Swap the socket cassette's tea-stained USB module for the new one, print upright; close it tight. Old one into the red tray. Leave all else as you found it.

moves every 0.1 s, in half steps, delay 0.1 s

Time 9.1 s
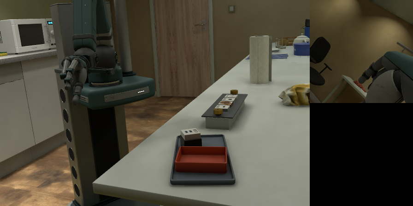C514 R456537438504565424503424435029t515516624i515577626m506543574e448448541

R618504508498474499500
R619506514504474500500
R619508518511474502500
R615512523517474503500
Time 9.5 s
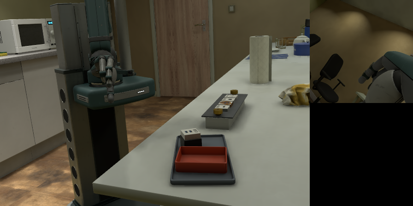C514 R477538440515566427513425435029t515516624i515577626m506543574e453448541

R614512529520474506500
R612514533523474508500
R611516534527474510500
R604516537530476512500
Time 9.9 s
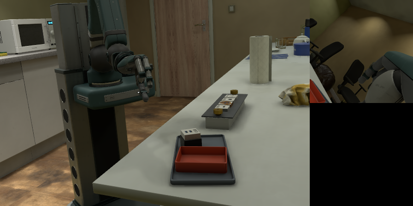C514 R499541446524576440529435429029t515516624i515577626m506543574e456447545

R599516541531476515500
R594516543531478515500
R588518544530480516500
R583518545530480519500
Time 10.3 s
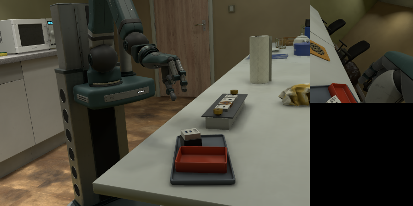C514 R518545455523589461546454424029t515516624i515577626m506543574e459447548

R579518547530480519500
R576518548528482520500
R573518549528482520500
R569518548527482522500
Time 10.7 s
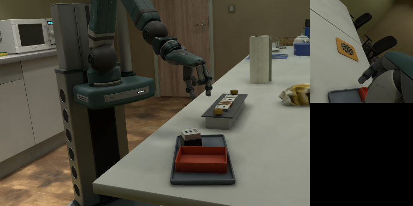C514 R533549465514597482561478424029t515516624i515577626m506543574e464448546

R563516547525484520500
R549514538518488516500
R535508527512492510500
R518504516506496506500
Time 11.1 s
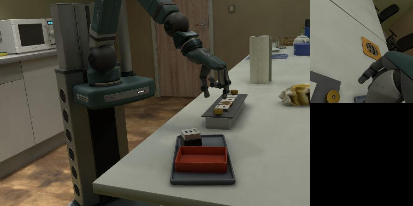C514 R543553474501600498570498429029t515516624i515577626m506543574e469450544

hold
hold
R502500501500500500500
R502504501
